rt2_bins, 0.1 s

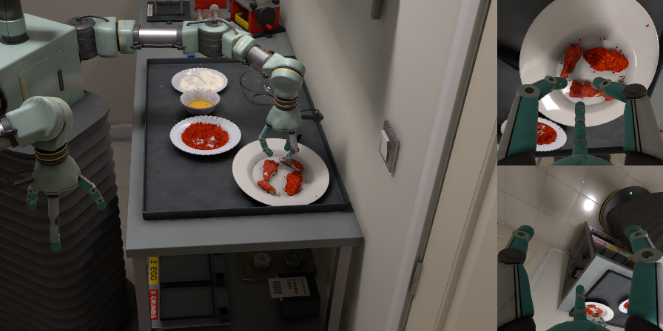R 416 -321 229, 0 0 -100, -50 86 0, 142, tips 0 -82 147, 71 41 147, -71 41 147. L 628 307 85, 0 0 -100, 83 -55 0, 46, tips 0 31 146, 26 -16 146, -27 -16 147. Base. Camera 1189 -1067 1108, -35 73 -59, 89 46 3

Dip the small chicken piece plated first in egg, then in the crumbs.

0 128 128 128 128 128 128 0 128 128 128 128 128 128 128 128 128 128 129 128 128 128 128 172 128 128 128 128 128 128 128 128 128 128 128 128
